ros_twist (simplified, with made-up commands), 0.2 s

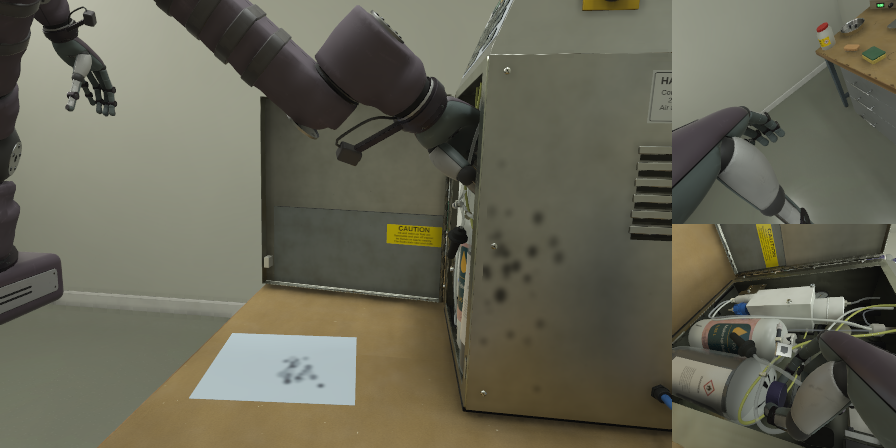R 85 -893 231, -15 -70 -70, 98 -22 0, 14, tips 17 21 139, 15 62 139, 7 38 66, -9 36 58, -23 36 52. L 482 -76 370, 0 0 -100, -100 0 0, 114, tips 15 24 137, 21 -109 141, 4 -109 141, -13 -110 136, -28 -111 118. Camera -512 -779 309, 97 15 -17, 16 -99 2

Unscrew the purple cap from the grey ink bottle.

right_twist: {linear: {x: 0.002, y: -0.001, z: 0.000}, angular: {x: 0.00, y: 0.00, z: 0.00}}
right_gripper: {position: 0.000}
right_thumb: {thumb_x: -0.020, thumb_y: -0.216, thumb_z: 0.085}
right_index: {index_x: -0.029, index_y: 0.214, index_z: 0.115}
right_middle: {middle_x: 0.000, middle_y: -0.007, middle_z: 0.052}
right_ring: {ring_x: 0.000, ring_y: -0.016, ring_z: 0.041}
right_little: {little_x: 0.000, little_y: -0.008, little_z: 0.022}
left_twist: {linear: {x: 0.000, y: 0.000, z: 0.000}, angular: {x: 0.00, y: 0.00, z: 0.00}}
left_gripper: {position: 0.114}
left_thumb: {thumb_x: 0.000, thumb_y: 0.000, thumb_z: 0.000}
left_index: {index_x: 0.000, index_y: 0.000, index_z: 0.000}
left_middle: {middle_x: 0.000, middle_y: 0.000, middle_z: 0.000}
left_ring: {ring_x: 0.000, ring_y: 0.000, ring_z: 0.000}
left_little: {little_x: 0.000, little_y: 0.000, little_z: 0.000}
